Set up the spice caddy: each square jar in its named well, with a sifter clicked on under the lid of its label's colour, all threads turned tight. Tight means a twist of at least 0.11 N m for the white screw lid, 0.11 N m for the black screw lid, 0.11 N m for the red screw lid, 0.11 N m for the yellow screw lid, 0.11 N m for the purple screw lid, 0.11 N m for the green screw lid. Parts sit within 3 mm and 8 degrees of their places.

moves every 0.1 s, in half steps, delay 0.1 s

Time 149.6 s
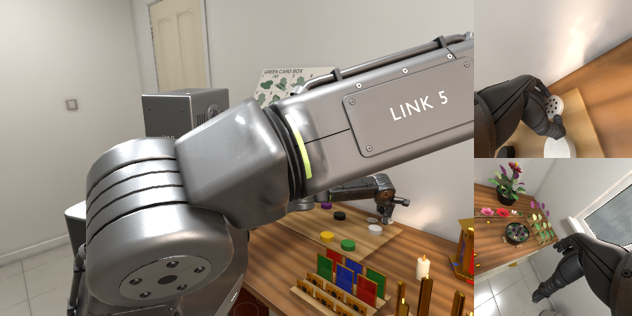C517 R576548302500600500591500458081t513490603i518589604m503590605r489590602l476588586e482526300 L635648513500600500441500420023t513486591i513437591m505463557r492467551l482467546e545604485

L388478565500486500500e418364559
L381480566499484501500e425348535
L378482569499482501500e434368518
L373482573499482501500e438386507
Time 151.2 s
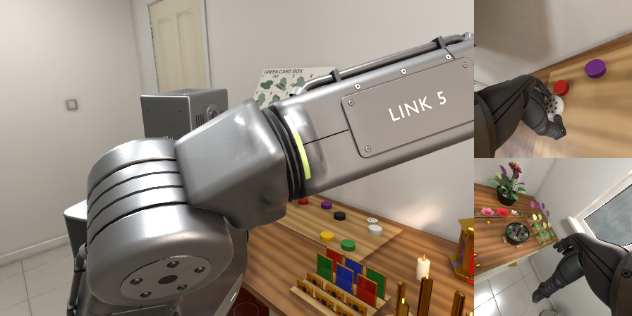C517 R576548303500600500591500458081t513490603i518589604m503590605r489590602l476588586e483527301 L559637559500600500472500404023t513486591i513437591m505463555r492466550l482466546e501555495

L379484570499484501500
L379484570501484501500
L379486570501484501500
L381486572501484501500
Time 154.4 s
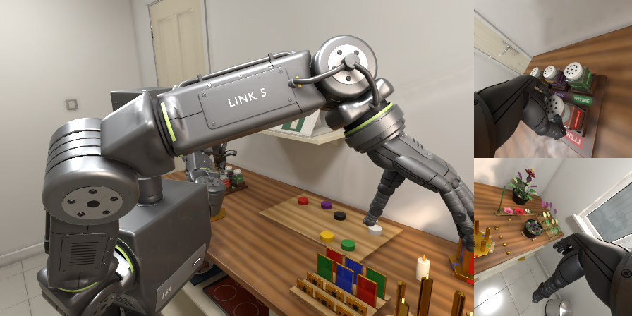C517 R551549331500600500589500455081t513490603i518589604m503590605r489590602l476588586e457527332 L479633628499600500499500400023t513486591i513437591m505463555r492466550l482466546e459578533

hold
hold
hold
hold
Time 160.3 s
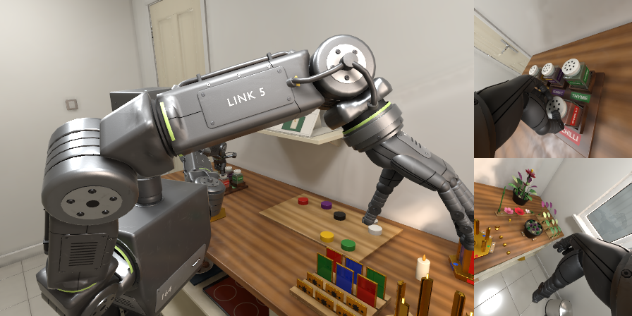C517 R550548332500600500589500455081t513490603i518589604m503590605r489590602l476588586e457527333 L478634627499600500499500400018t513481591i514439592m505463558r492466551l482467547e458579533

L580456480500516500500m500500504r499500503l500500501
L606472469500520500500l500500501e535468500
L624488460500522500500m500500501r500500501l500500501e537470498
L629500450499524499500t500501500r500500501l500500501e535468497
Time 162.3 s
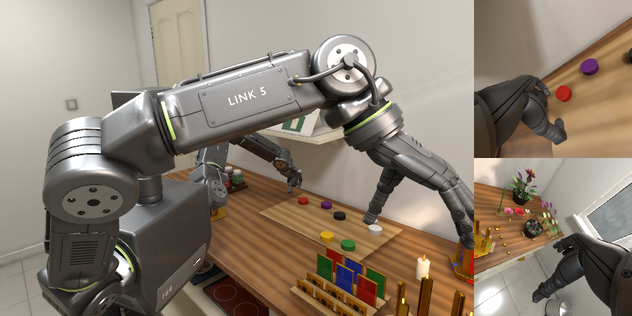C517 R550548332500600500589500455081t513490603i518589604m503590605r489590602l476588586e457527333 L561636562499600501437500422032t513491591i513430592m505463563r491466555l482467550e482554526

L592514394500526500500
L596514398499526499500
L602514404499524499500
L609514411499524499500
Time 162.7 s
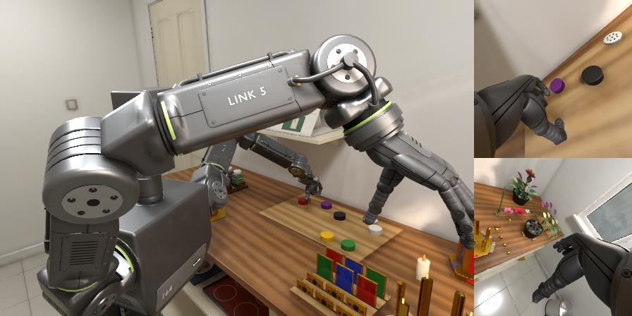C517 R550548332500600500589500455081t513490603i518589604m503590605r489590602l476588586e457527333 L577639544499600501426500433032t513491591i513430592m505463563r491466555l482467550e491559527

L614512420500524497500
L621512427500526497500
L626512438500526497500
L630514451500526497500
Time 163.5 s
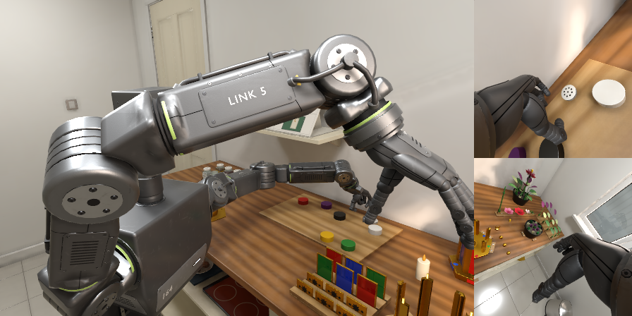C517 R550548332500600500590500455081t513490603i518589604m503590605r489590602l476588586e457527333 L619644527500600499410500456032t513491591i513430592m505463563r491466555l482467550e519599520

L555558489503512500500
L530558494
L510548499
L501534501
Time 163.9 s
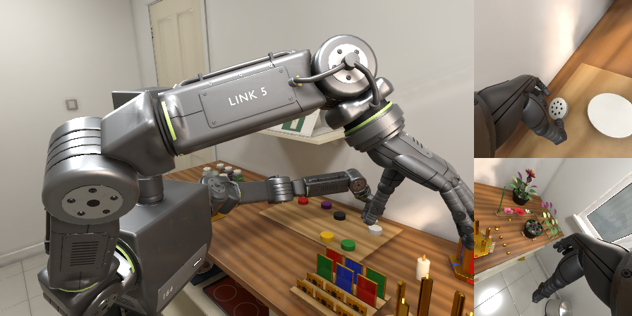C517 R550548332500600500589500455081t513490603i518589604m503590605r489590602l476588586e457526333 L628653525499600500408499461032t513491591i513430592m505463563r491466555l482467550e532608506

L499518501
hold
L499506499501500499500
hold
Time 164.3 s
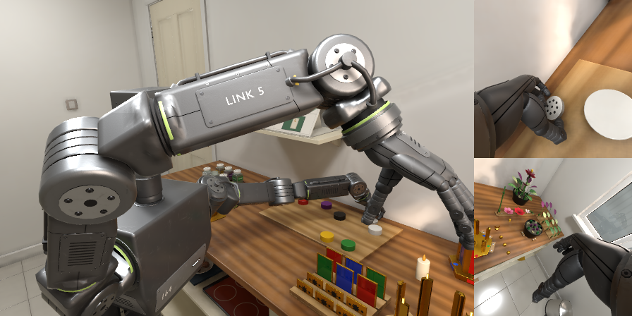C517 R550548332500600500589500455081t513490603i518589604m503590605r489590602l476588586e457526333 L628656525499600500408499461032t512491591i513430592m505463563r491466555l482467550e533610504

hold
hold
Lt501495499i501506499
Lt502489499i502511499
Li500501500
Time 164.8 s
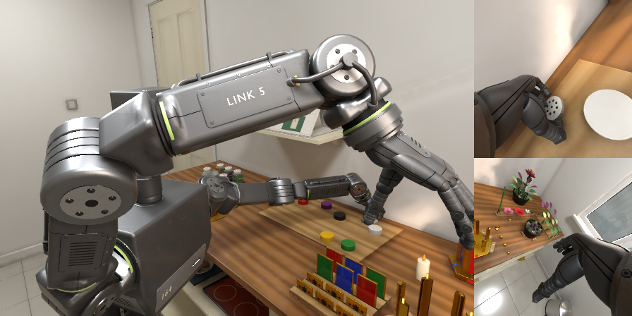C517 R550548332500600500589500455081t513490603i518589604m503590605r489590602l476588586e457527333 L629656525499600500408500461030t512489591i513430592m505463563r491466555l482467550e533610503

Lt502489500
L496504498i500499500
Lt500499501i500501500
Lt500505500i501506499m500500498r500500499l501500499
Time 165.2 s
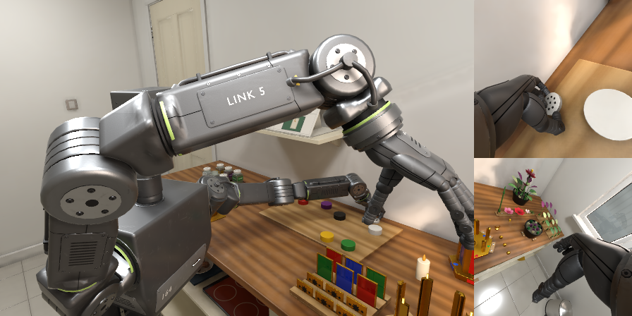C517 R550548332500600500589500455081t513490603i518589604m503590605r489590602l476588586e457527333 L629656525500600501408500461021t514480590i513430592m505463563r491466555l482467550e533610504

Lt499505500m500500497r500500497l501500498
L493494501t499504500
L487476504500498500500t499501501m500500497l500500498
L470458518500494500500r500500498l500500498
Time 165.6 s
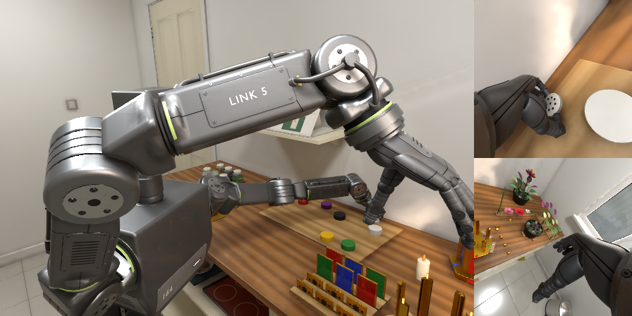C517 R550548332500600500589500455081t513490603i518589604m503590605r489590602l476588586e457527333 L629656525500600500408500461024t513484590i513432591m505463560r491466553l482467548e533610504

L445444538500490500500t500499500m500500497r500500498
L421444556500484500500t501497499i500503500r500500498l500499498
L402450571500480500500r500499498
L392458578500478500500
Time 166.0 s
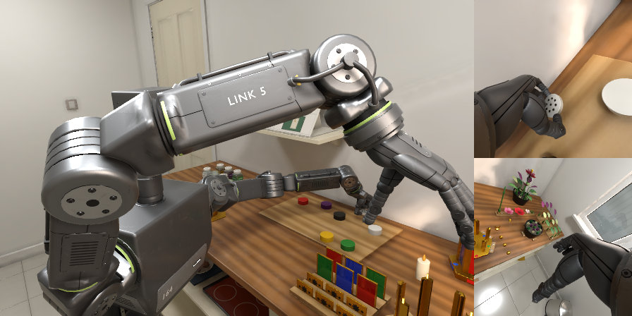C517 R550548332500600500590500455081t513490603i518589604m503590605r489590602l476588586e457526333 L620649532500600501411500455023t513484590i513435591m505463557r492466551l482466545e525607513

L386466577500476500500e420324561
L383472575499476501500e433322531
L378478580499474501500
L374480588499472501500
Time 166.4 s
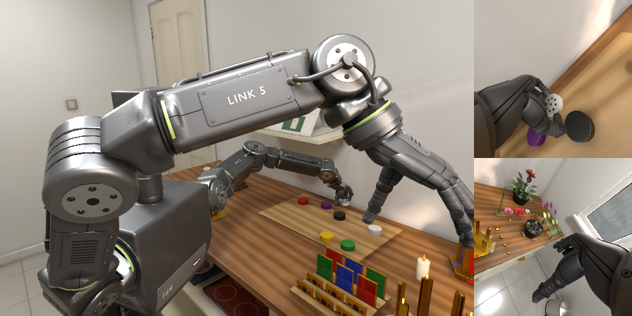C517 R550548332500600500589500455081t513490603i518589604m503590605r489590602l476588586e457526333 L602644544500600501417501444022t514484590i513434591m505463556r492465550l482466545e511582525

L374480591499470501500
L376480593499472501500
L377480591499472501500
L377480589499472501500
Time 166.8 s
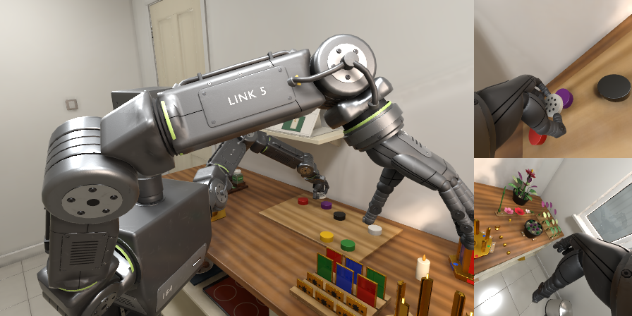C517 R550548332500600500589500455081t513490603i518589604m503590605r489590602l476588586e457527333 L582641559500600501426501432022t514484590i513434591m505463556r492465550l482466545e501564525

L379482587500472500500
L379482587500474500500
L379482587500474500500
L379480587500474500500
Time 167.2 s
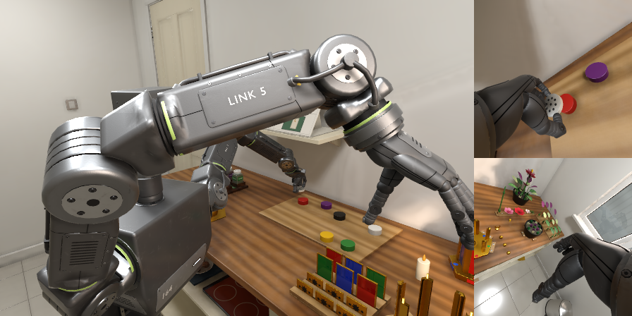C517 R550548332500600500589500455081t513490603i518589604m503590605r489590602l476588586e457527333 L563638573500600500438500422022t514484590i513434591m505463556r492465550l482466545e492556525

L380482586501472501500
L382482584501472501500
L382482584501474501500
L382482584500474500500
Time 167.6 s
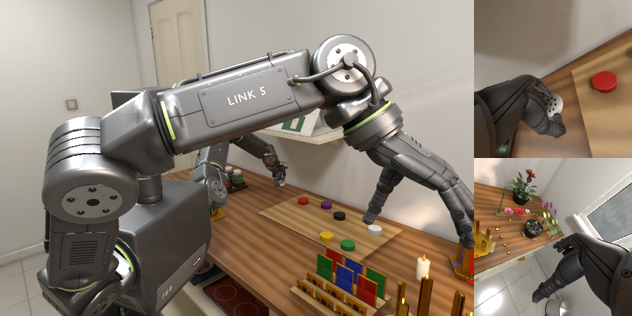C517 R550548332500600500589500455081t513490603i518589604m503590605r489590602l476588586e457527333 L543636587500600501450501413022t514484590i513434591m505463556r492465550l482466545e482554526

L380482586499474501500
L380482586499474501500
L382482584501474501500
L382482584501474501500
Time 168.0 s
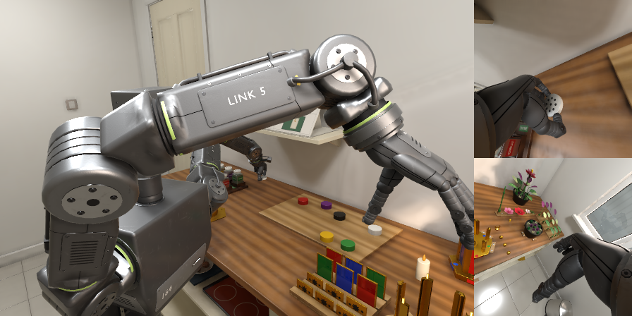C517 R550548332500600500589500455081t513490603i518589604m503590605r489590602l476588586e457527333 L524633602500600500464500407022t514484590i513434591m505463556r492465550l482466545e471557528

L382482584501474501500e467536512
L383484583501474501500
L387484582501476501500
L400490572501478501500t499498500
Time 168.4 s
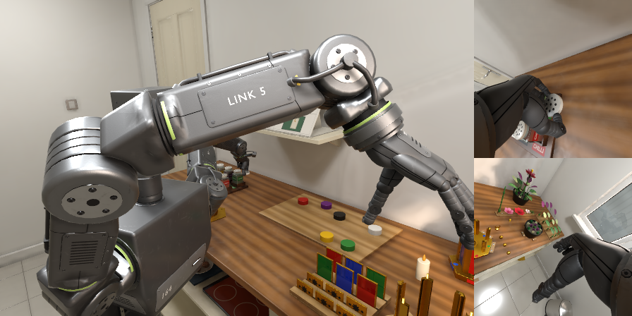C517 R550548332500600500589500455081t513490603i518589604m503590605r489590602l476588586e457527333 L504630615500600500478500402022t514484590i513434591m505463556r492465550l482466545e464563530

L416498560500482500500
L441506542501486501500
L465512524
L483512511
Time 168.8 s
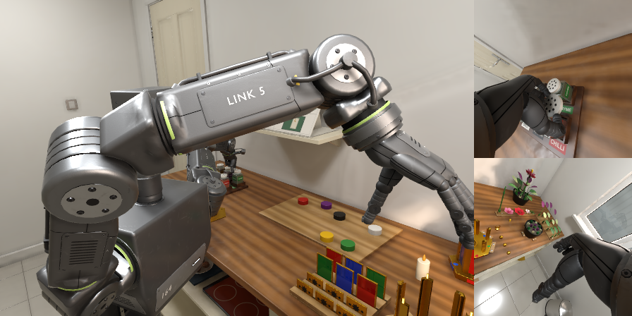C517 R550548332500600500589500455081t513490603i518589604m503590605r489590602l476588586e457527333 L491630625500600499488499401022t513484590i513435591m505463556r492465550l482466545e463572532

hold
L497502500
hold
hold
B496502502
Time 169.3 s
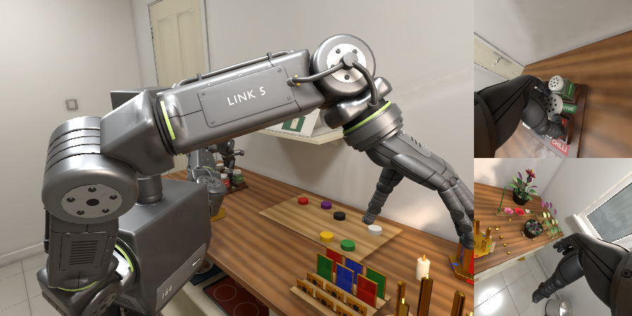C517 R550548332500600500589500455081t513490603i518589604m503590605r489590602l476588586e457527333 L490632626499600500489500401022t513484590i513435591m505463556r492465550l482466545e463575533

B485507507
B471514513
B462518516
B462517516
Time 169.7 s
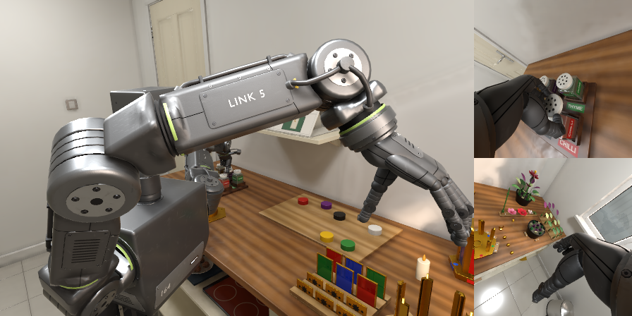C517 R549549338499600501590501457081t513490603i518589604m503590605r489590602l476588586e455526338 L483631631498600501491501400022t513484590i513435591m505463556r492465550l482466545e457575539

B472513512
B487506506
hold
hold
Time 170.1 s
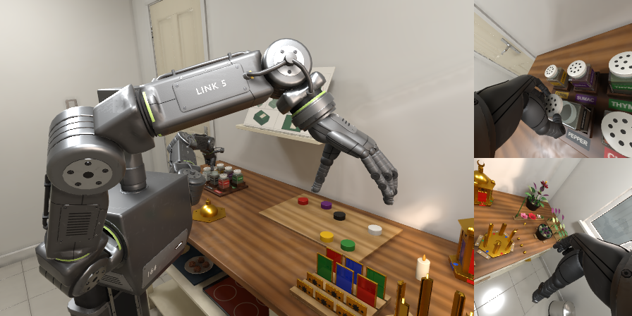C517 R540547356501600499592499460081t513490603i518589604m503590605r489590602l476588586e449527349 L464633646500600499494499400022t513484590i513435591m505463556r492465550l482466545e444574550

hold
hold
hold
hold
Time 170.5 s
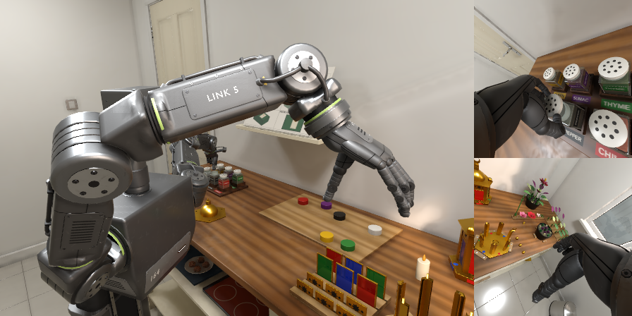C517 R543549353500600500592500460081t513490603i518589604m503590605r489590602l476588586e450527349 L467632643499600500494500400022t513484590i513435591m505463556r492465550l482466545e445575549

L499496496
hold
hold
hold
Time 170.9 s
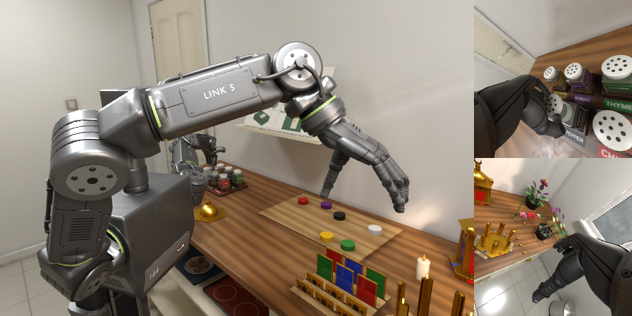C517 R542548353500600500592500460081t513490603i518589604m503590605r489590602l476588586e449527349 L466632644499600500494500400022t513484590i513435591m505463556r492465550l482466545e445574549

hold
L497500494
L500498489
L500498486
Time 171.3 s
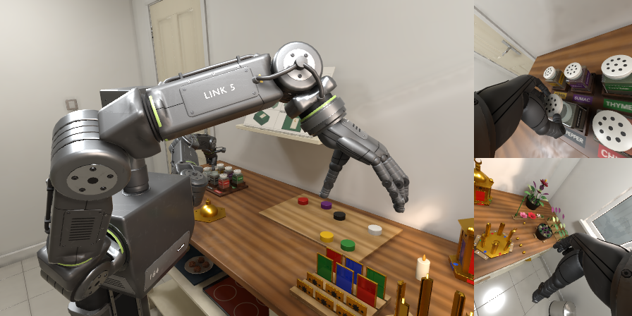C517 R542548354500600500592500460081t513490603i518589604m503590605r489590602l476588586e450527349 L466632644499600500494500400022t513484590i513435591m505463556r492465550l482466545e445574549

L500502489
L499508493
L497512497
L499516499
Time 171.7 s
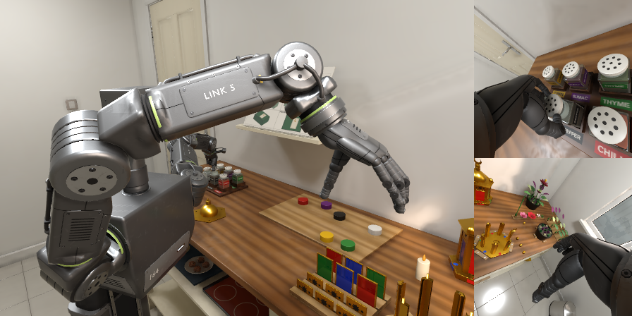C517 R542548353500600500592500460081t513490603i518589604m503590605r489590602l476588586e449527349 L466633642499600500494500400022t513484590i513435591m505463556r492465550l482466545e443573549

L499518499
L499516499
L499512499
L499508499
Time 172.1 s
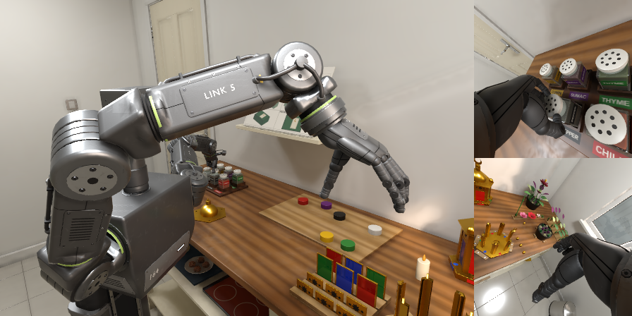C517 R542548354500600500592500460081t513490603i518589604m503590605r489590602l476588586e450527349 L466636642499600500494500400022t513484590i513435591m505463556r492465550l482466545e443574549

hold
L499502499
hold
hold
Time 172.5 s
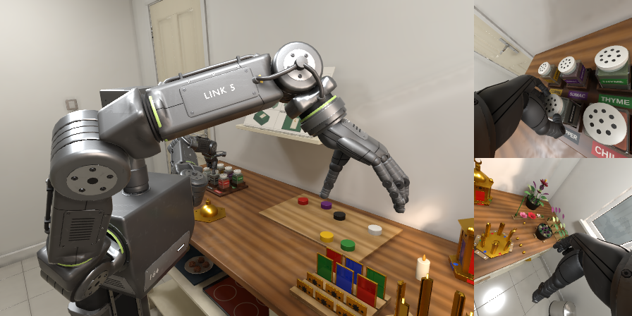C517 R542548354500600500592500460081t513490603i518589604m503590605r489590602l476588586e449527349 L466637642499600500494500400022t513484590i513435591m505463556r492465550l482466545e443575549

hold
hold
L497498497
L497496497t500499500i500501500
Lt500501500i500499500
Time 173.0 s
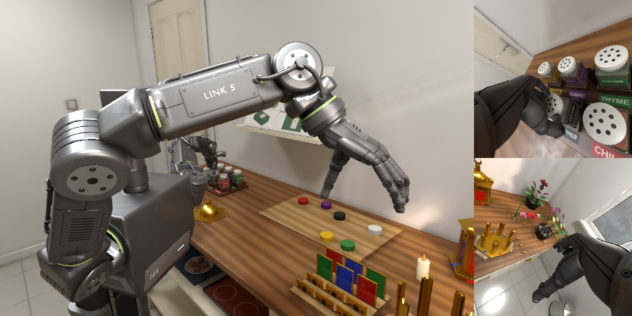C517 R542548354500600500592500460081t513490603i518589604m503590605r489590602l476588586e450527349 L466637642499600500494500400022t513484590i513434591m505463556r492465550l482466545e443575549

Lt500502500i500499500
L499496499t500502500i500498500
L499494499t500503500i500498500
L499486501i500498500
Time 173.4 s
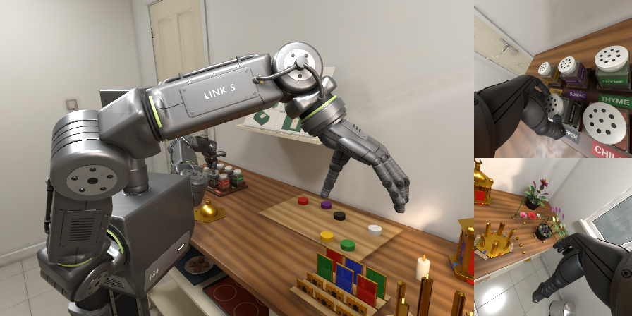C517 R542548354500600500592500460081t513490603i518589604m503590605r489590602l476588586e450527349 L466637642499600500494500400025t513486590i513433592m505463556r492465550l482466545e443575549

L497480506t500503500i500499500m500500502r500500502l500500501
L497482506m500500504l500500502
Lt500502500m500500505l500500503
Lr500500502l500500501
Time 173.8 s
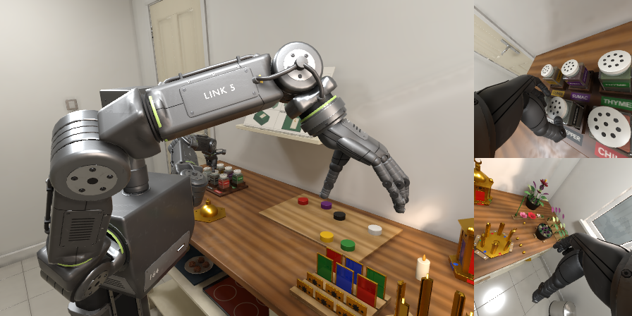C517 R542548353500600500592500460081t513490603i518589604m503590605r489590602l476588586e449527349 L466634643499600500494500400029t513489590i513431591m505464559r492465551l482466546e444575549

Lm500500502l500500501
Lr500500502l500500501
hold
Lt501494500i501506500r500501502l501501502
L499500499t501489500i501511500r500501502
L499502499t500496500i500502499
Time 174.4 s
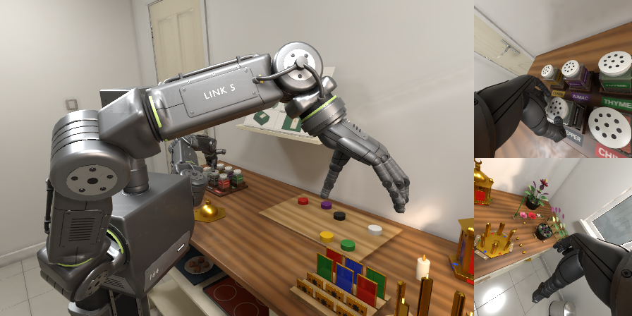C517 R542548354500600500592500460081t513490603i518589604m503590605r489590602l476588586e449527349 L466634643499600500494500400025t513487591i514434592m505464562r492466554l482467549e444575549

Lt500497499i500503499m500500499r500500499l500500499
L499502499t500501500i500504500m500500501r500500501l500500501
L499502499i500504501r500500501
L499506499t501498500i501504500m500500501r500500501
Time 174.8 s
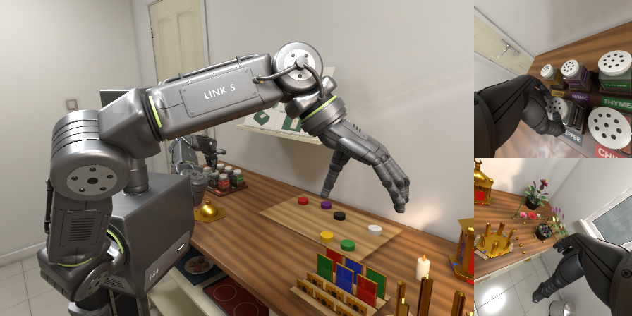C517 R542548354500600500592500460081t513490603i518589604m503590605r489590602l476588586e449527349 L466635643499600500494500400018t513482590i514441591m505464562r492466555l482467550e444575549

L499512499t501496500i500499500
L499520499t500499500i500502500
L499528499t500497499i500505499m500500498r500500498l500500498
L499534499m500500497
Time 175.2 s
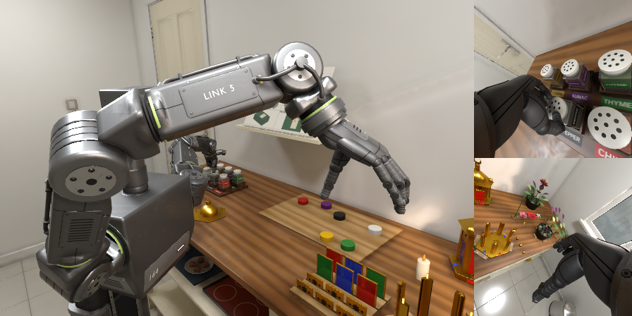C517 R542548353500600500592500460081t513490603i518589604m503590605r489590602l476588586e450527349 L466635643499600501494501400016t514481590i514441590m505464563r492466556l482467550e444576550

L499538499r500500497
L500538500t500499501m500500497l501500498
hold
L500536503r500499498
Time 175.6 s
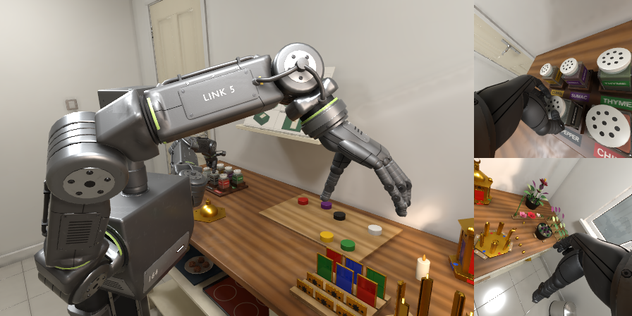C517 R542549352500600500592500460081t513490603i518589604m503590605r489590602l476588586e450526349 L466636643499600502494501400015t514479587i514439589m505464559r492466553l482467548e444577550

hold
hold
L501498501t500501504i500505504
L506464497497504500500t500508511i499497511m500500502r500500501l500500501
L521448494497512500500t500519515i499488514m500500504r500500502
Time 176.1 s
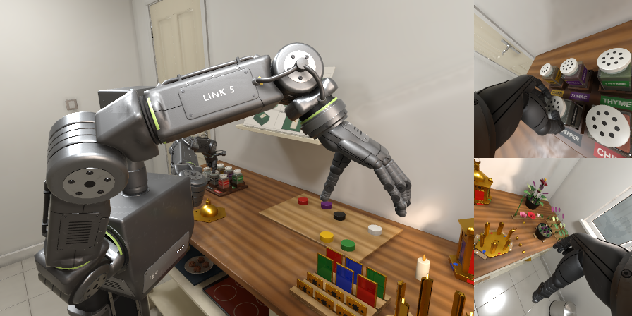C517 R542549353500600500592500460081t513490603i518589604m503590605r489590602l476588586e449527349 L466635643499600501494501400015t514479589i514440590m505464558r492465551l483467547e445577550

L543446484500520500500t500521512i499480511m500500504r500500503
L567456472500532500500t499515506r500500502l500500501e507474496
L587472464500540500500t499507501r500500502l500500501
L599486459500546500500l500500501
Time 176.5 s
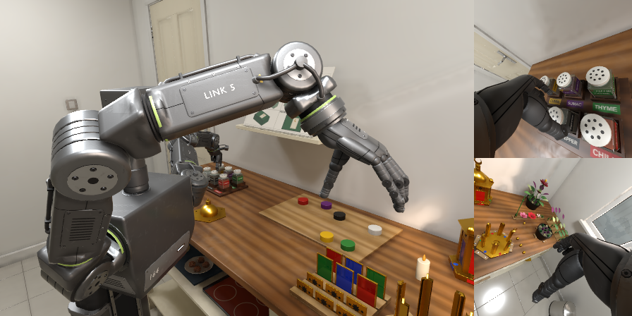C517 R542548353500600500592500460081t513490603i518589604m503590605r489590602l476588586e450527349 L474628641499600500482500402046t513500604i513420604m505464562r492465554l482467548e444572549

L603496455500550497500r500501501l500500501
L601498446500550497500t500501500l500500501
L599498436500550497500
R496500496 L597496428499550499500
